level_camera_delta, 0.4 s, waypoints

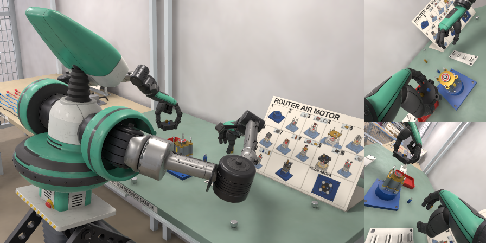R 164 602 1391, -10 94 32, -28 -33 90, 39, tips 15 20 124, 24 74 125, 6 74 125, -10 41 66, -21 39 60. L -51 550 1484, -1 100 0, -92 -1 -40, 51, tips 15 -12 124, 24 -78 125, 6 -78 125, -10 -43 56, -22 -42 51. Base. Camera 722, 0 34 94, 100 -1 0

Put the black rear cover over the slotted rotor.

R500499500500500500499t500500500i500500500l501500499 L552495455501468499485t501485498i499508499m500506499r500500500l501501501 B500500500
